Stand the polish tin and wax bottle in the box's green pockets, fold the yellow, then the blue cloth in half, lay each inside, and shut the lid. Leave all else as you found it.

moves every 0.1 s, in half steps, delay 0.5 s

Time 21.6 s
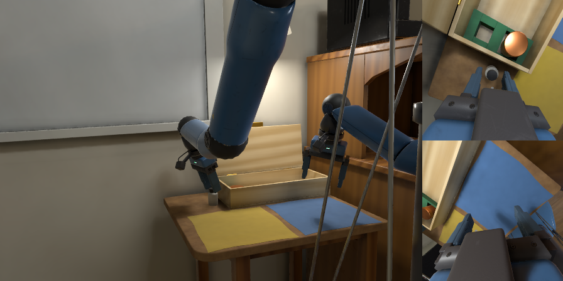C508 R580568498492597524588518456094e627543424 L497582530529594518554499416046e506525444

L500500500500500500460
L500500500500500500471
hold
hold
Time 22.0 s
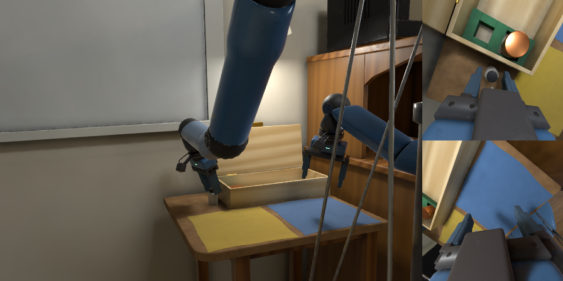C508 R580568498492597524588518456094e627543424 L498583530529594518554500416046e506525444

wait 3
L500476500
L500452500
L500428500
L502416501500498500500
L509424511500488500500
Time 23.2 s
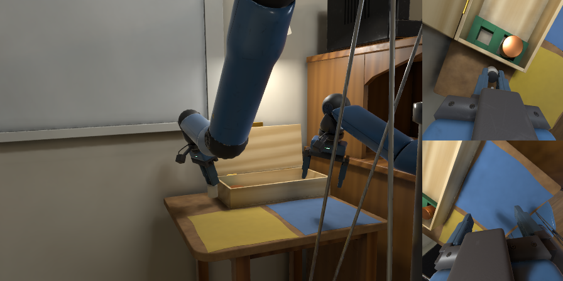C508 R580568498492597524588518456094e627543424 L497573530529594518554500416022e506525444

L524500531500466500500
L522500530500466500500
L522500530500466500500
L523498528502466501500
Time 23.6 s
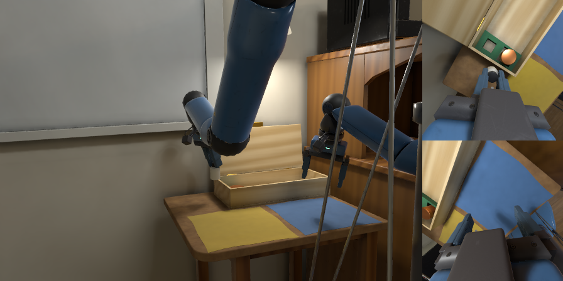C508 R580568498492597524588518456094e627543424 L501561534525594523567500425022e508524446

L521498528502466501500
L521502528500468500500
L519510525500472500500
L514532517500482500500
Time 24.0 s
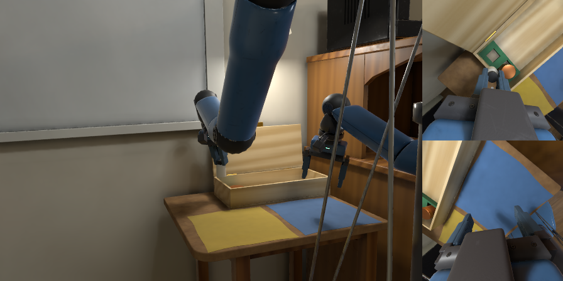C508 R580568498492597524588518456094e627543424 L506561541519594528584500446022e511523448

L506550508500490500500
L501548503
L500536500
L499520497
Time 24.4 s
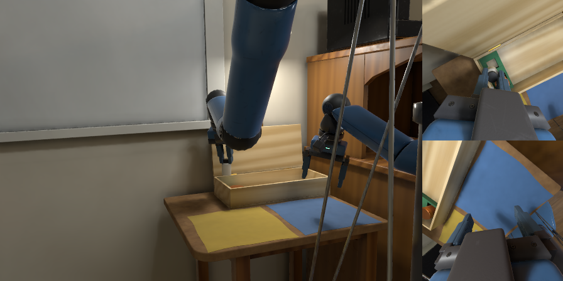C508 R580568498492597524588518456094e627543424 L511561548511594532595500469022e515521451

hold
L500498500
hold
hold
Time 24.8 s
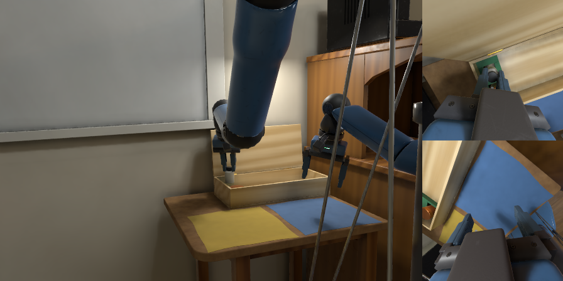C508 R580568498492597524588518456094e627543424 L512570550507594533598500478022e517521452

hold
hold
L498510499
L498522499
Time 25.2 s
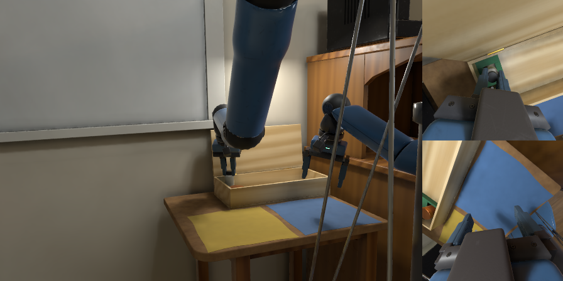C508 R580568498492597524588518456094e627543424 L512573550507594533598500478022e517521451

L498526499
L500524500
L500522500
L501520498
L501512498
hold
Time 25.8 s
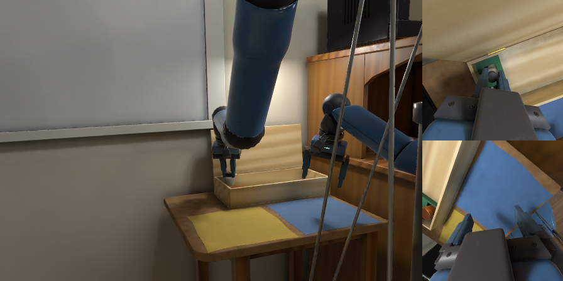C508 R580568498492597524588518456094e627543424 L512575550507594533598500478022e517521451

hold
L500502500500500500510
L500502500500500500509
hold
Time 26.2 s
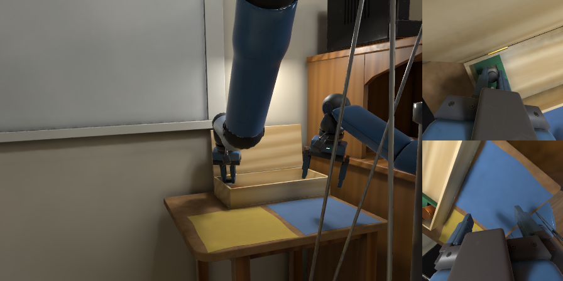C508 R580568498492597524588518456094e627543424 L512581550507594533598500478022e517521451

hold
hold
hold
L500484500
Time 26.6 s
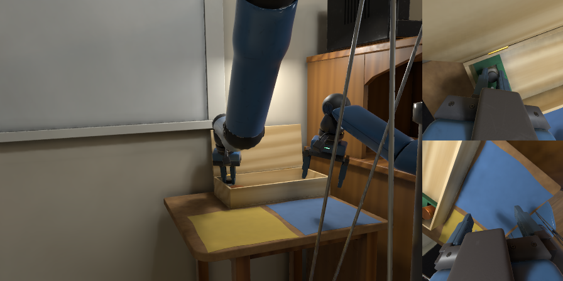C508 R580568498492597524588518456094e627543424 L512581550507594534598500478022e517521451

L500462500
R492500499500504500500 L496448486499506502500
R478500497499512502500 L489446463498516506500
R464500495496520505500 L483460442497524510500
R454500494496524505500 L479484428496530511500
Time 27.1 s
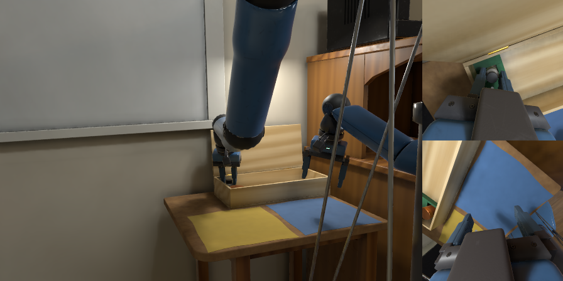C508 R580568498492597524588518456094e627543424 L512581550507594533598500478031e517521451

R451502495498524506500 L476498423496534513500
R451502495498524506500 L475502421496534513500
R451500495496526505500 L477502421496534513500
R451500495496526505500 L475502419494534513500
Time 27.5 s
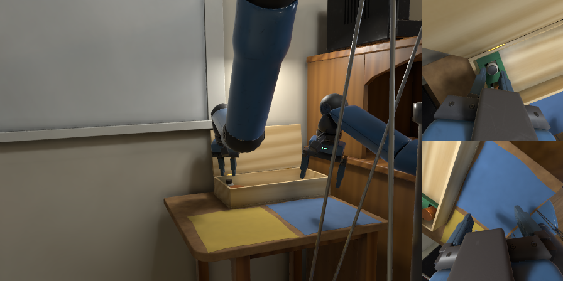C508 R577568498493597524586518452094e626543425 L511571546507594533596502473031e516524448

R451502495496526505500 L475502419494534513500
R449502494496526507500 L475502421495534515500
R449500494498526508500 L477502421495534515500
R451500495498526506500 L475500421496534513500
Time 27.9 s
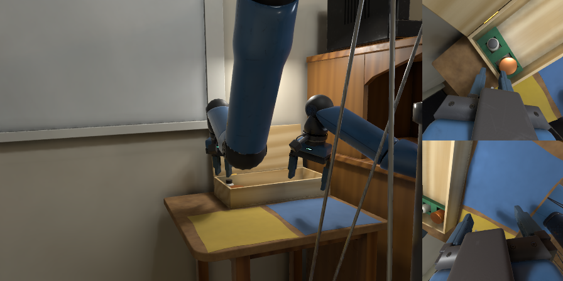C508 R567569497493597524575521437094e622543430 L506569530506596529586510450031e516531436

R451502495496524505500 L475500421496534513500
R451502495496524505500 L477502421496534513500
R452508493494526505476 L477508421492534512539
R456520488491524503500 L477520419488532511500
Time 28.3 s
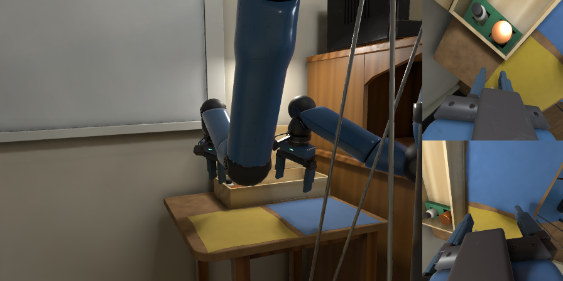C508 R556569496494597522559521422094e615542435 L500569512502597525569516430031e516537424

R468540481485518501500 L485540428484524505500
R485566474478512497500 L497566442475514498500
R497570476477506495500 L504570459474506496500
R504552482480502496500 L503554476480502496500
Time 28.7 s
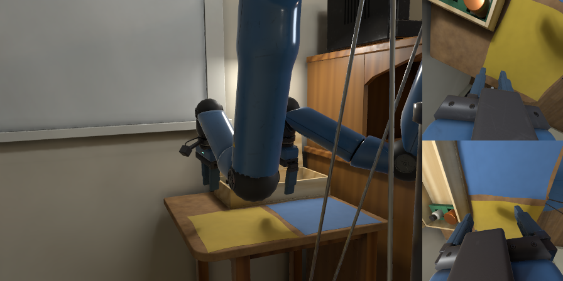C508 R544570495495598521541521412094e608540438 L495569494498597522546520414031e518541410

R504530489488500498500 L504532489489502496500
R502512494 L502512494496500499500
L501500498
hold
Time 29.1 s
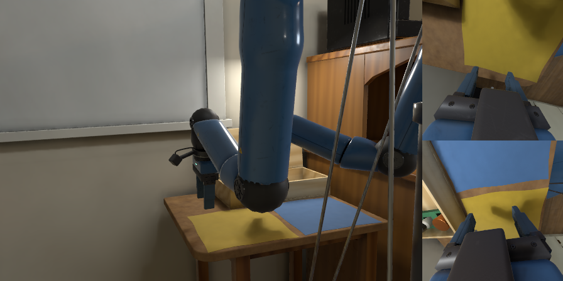C508 R537579491498599510528510404077e603538441 L492578479498599510528510405069e520542401

hold
R501512498 L501512498
R499524496 L502524494
R499526496 L500526494
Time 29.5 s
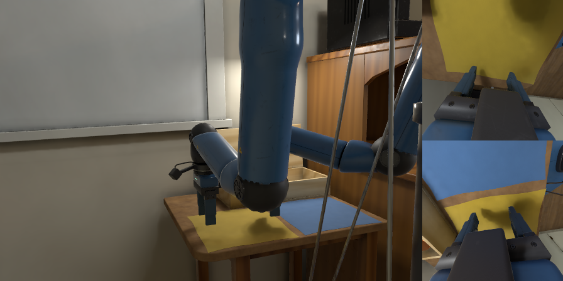C508 R538587488500600500527500404070e603538442 L492587475500600500527500404070e520542402

R499522496 L499522497
R499520497500498500500 L500520500
R500518500 L502518501
R500512500500500500500 L500510500
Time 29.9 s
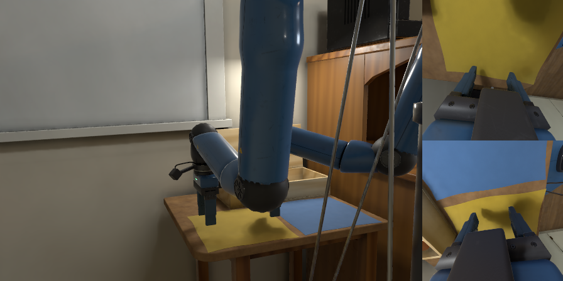C508 R538588488500600500527500404070e603538442 L492588475500600500527500404070e520542401

R500504500500500500460 L500502500500500500460
R500504500500500500490 L500502500500500500490
R500506500500500500490 L500504500500500500490
R502506501500500500490 L500502500500500500490
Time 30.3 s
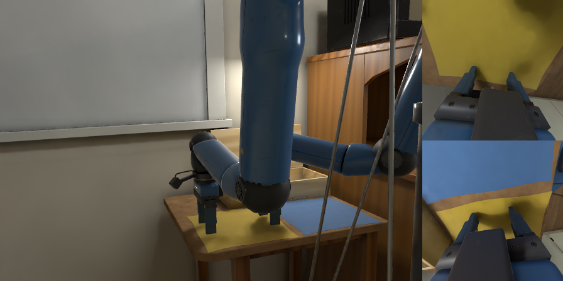C508 R538593487500600500528500404070e603538441 L492593474500600500527500404070e521542400

hold
R500506500500500500490
R500506500500500500490
R502506501500500500490
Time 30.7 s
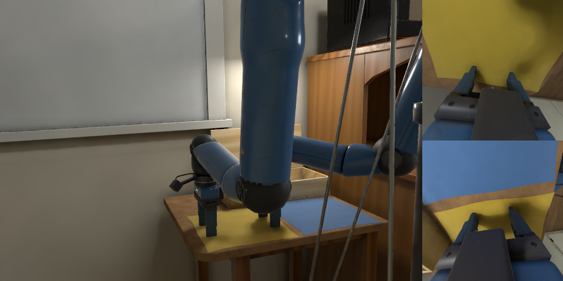C508 R537594487500600500528500404070e603538441 L492594474500600500527500404070e521542400

R502506501500500500490 L500502500500500500490
R502506501500500500490 L500502500500500500490
R502506501500500500490 L500502500500500500490
R502506501500500500490 L500502500500500500490
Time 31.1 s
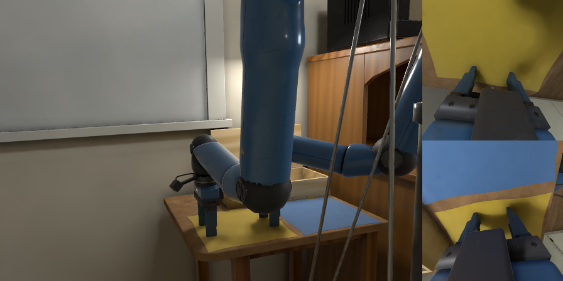C508 R537594487500600500528500404055e603538441 L492594474500600500527500404070e521542400

R502506501500500500490 L500502500500500500490
R502506501500500500490 L499502502500500500490
L499502502498500499490
R502506501500502500490 L500502500499500497490
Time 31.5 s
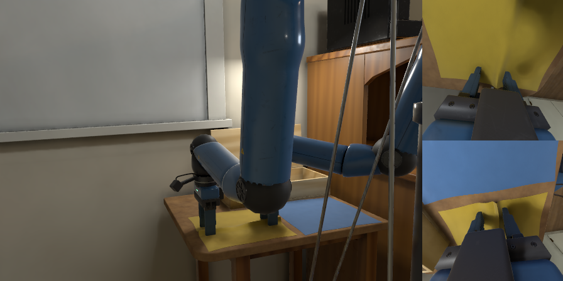C508 R537594487500600500528500404042e603538441 L492594474500600500527500404050e521542400

R502506501500502500490 L500504500501500498490
R502506501500500500490 L500504500500500500490
R502506501500500500490 L500504500500500500491
R502506501501500498493 L497504501500500500494
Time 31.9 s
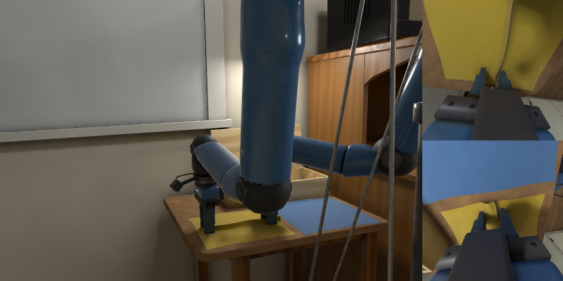C508 R537594487500600500528500404032e603538441 L492594474499600500527500404031e521542400

R502506501501500498493
L497504503500500500495
R502506501498500499495
hold
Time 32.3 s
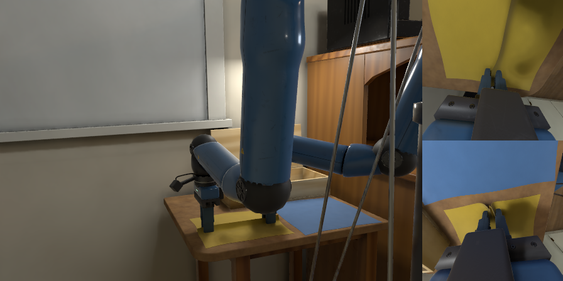C508 R537594487500600500527500404014e603538441 L492594474500600500528500404012e521542400

hold
R502484501504500501500 L499482504504500501500
R502462501508500502500 L499460504508500502500
R499444504510500501500 L499444504511500504500
